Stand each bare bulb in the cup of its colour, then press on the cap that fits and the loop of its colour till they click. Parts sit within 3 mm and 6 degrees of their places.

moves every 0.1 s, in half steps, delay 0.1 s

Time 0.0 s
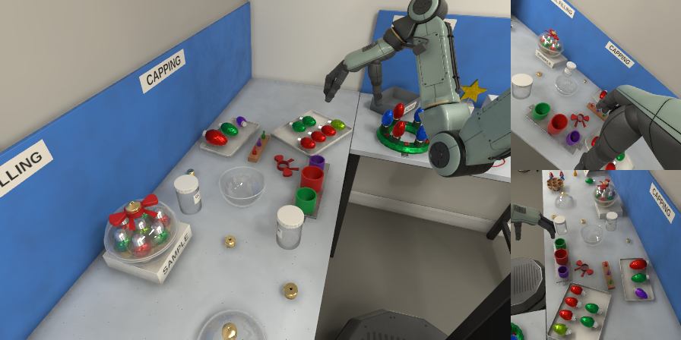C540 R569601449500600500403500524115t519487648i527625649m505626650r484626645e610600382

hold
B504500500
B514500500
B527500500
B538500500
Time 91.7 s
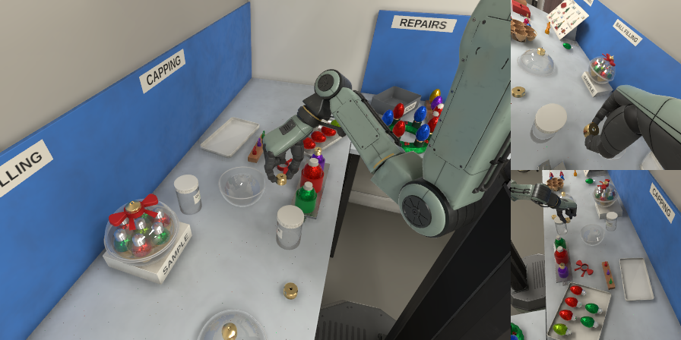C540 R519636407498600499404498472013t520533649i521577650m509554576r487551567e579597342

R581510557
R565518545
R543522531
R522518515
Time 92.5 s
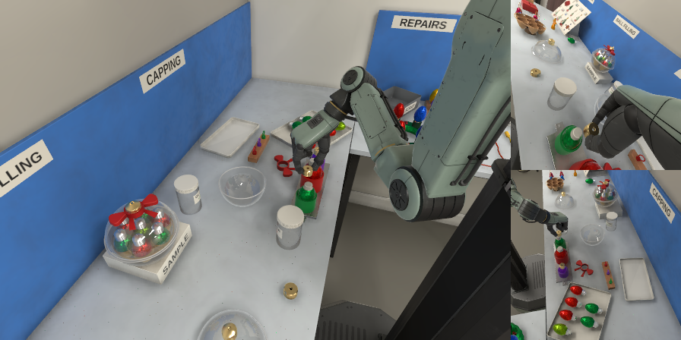C540 R536640419499600499404499472013t520533649i521577650m509554576r487551567e576597349

hold
R505514488501500497500t502518495i503483495r500500501
R506526478501500495500t504529490i505473489m500500501
R504528479501500495500t504532488i506469487
R502526487502500496500t504534488i506467487
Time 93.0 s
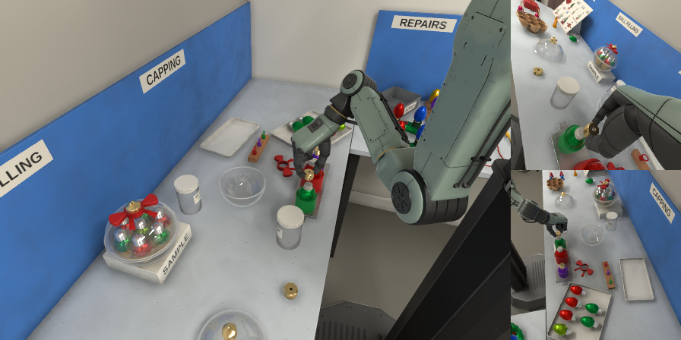C540 R537643417502600500404502472012t520534648i521577650m509554576r487551568e577597346

R501524495i506468487
R500522500m500500499
R499518503t504534487r500500499
R497514502
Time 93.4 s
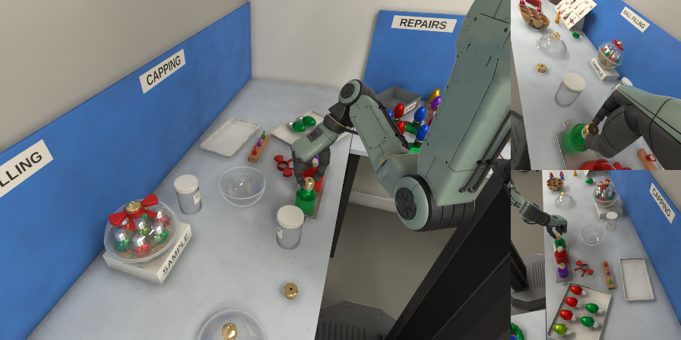C540 R537649415503600501404504472012t520534649i521576650m509554576r487551568e577597344

R497514502
R500516500
R502514499
hold
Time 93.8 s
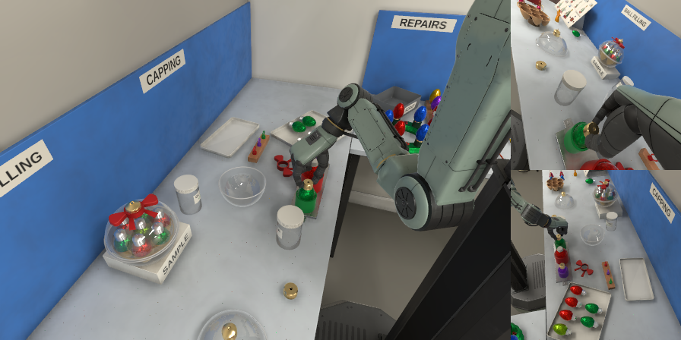C540 R537651416503600501404503472012t520534648i521576650m509554575r487551567e577597344

hold
R499506498
R501500497t502526492i504475491
Rt500509498i501491498
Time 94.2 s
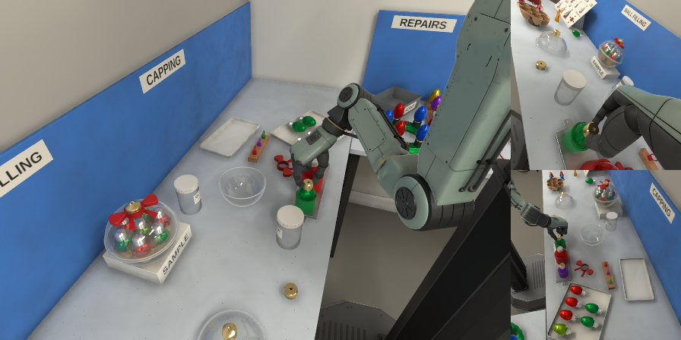C540 R537651416503600501404503472012t520534648i521576650m509554575r487551567e577597344

R500502500t500499500i500501500
hold
Ri500501500
Rt500500499
Rt500498500i499502500
Rt500493500i499506500m500499504r500499504
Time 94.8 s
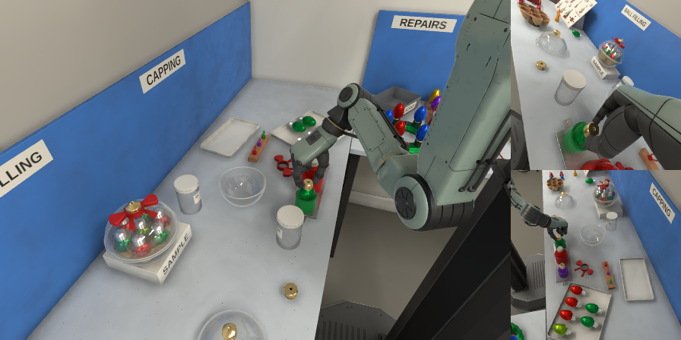C540 R537651416503600501404503472016t520532648i520579650m509554575r487551567e577597344

Rt500492500i499509499m500498508r500498506
Rt500495500i500506500m499499510r500499506
Rm499499508r500499507
Rt500501500m499500506r500499506
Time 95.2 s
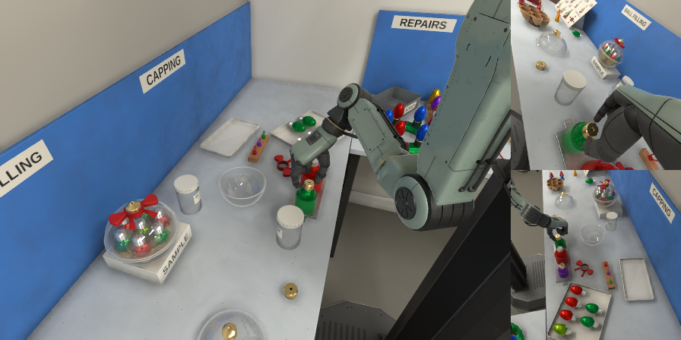C540 R537651415503600501404503472026t520525648i520587650m508552584r487550573e577597344

R500496500i500499500m500500503r500499505
R500482500m500501503r500499503
R498466497500498500500
R480454481499488498500r500500501
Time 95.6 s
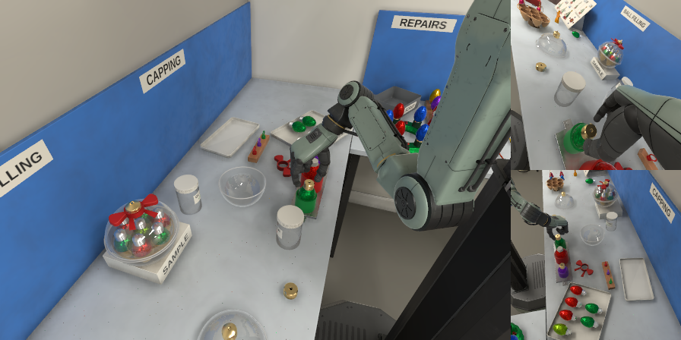C540 R537648415503600501404503472025t520526648i520587650m508552589r487548579e577597344

R458454464495478496500t499498500i499502500
R441466446493472495500t499496500i499504500
R433480432491468496500t500496500
R435490422491466496500
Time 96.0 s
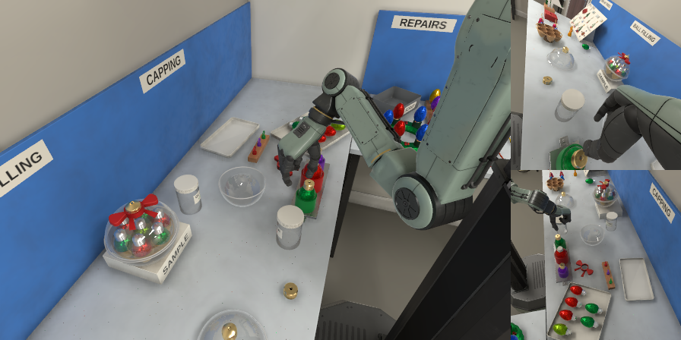C540 R527639406507600499411506456029t519523648i520589650m508553590r487548580e577597345

R439498418493466495500
R447504413493468495500
R458510407491468496500
R469516402489466497500
